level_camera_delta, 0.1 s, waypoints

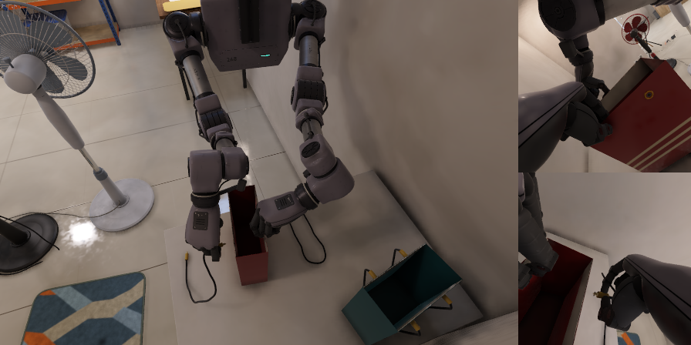R -118 666 288, 3 100 1, -10 1 -99, 0, tips 14 37 108, 21 54 110, 5 45 63, -12 43 56, -28 40 51. L -2 644 323, -29 92 -26, 93 33 13, 0, tips 15 -40 123, 21 -51 125, 5 -52 124, -12 -41 57, -27 -39 52. Base. Camera 1615, -1 78 62, 100 2 0

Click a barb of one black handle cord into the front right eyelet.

R501500500499501501500t505517492i499480482m500499501r500499500l500500500 L498500500500500500500t505468483i499515492m500514492r500500500l500499499 B500500500
